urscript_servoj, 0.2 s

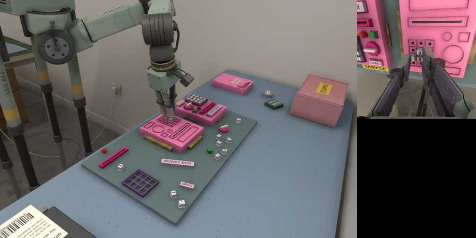R joints -63 108 82 118 79 101 -53, 640 75 84, 0 26 -96, -3 -96 -26, 18. Torso joints 588. Base. Camera 1010 -476 451, -45 73 -52, 83 55 6
servoj([-1.1055, 1.8811, 1.4363, 2.0647, 1.3854, 1.7595, -0.9323])
rq_move(216)
set_torso([0.588])
set_base([0.000, 0.000, 0.0000])

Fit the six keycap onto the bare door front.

servoj([-1.0573, 1.8368, 1.4448, 1.8881, 1.4068, 1.7322, -0.7382])
